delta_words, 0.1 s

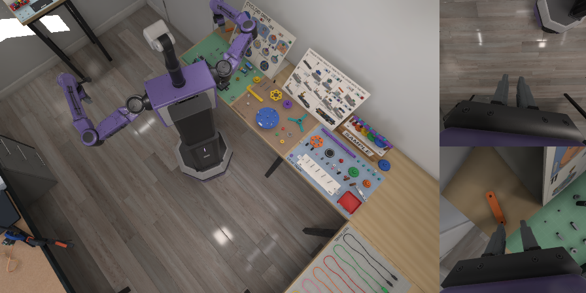R -24 1317 1308, 16 99 1, 16 -1 -99, 33. L -851 1246 717, 0 100 0, 51 0 -86, 21. Base. Camera 1374, -3 95 31, 100 4 0

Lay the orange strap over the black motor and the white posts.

R right 29 down 17 away 37 tipaway 1 ccw 9 tipright 2 L right 0
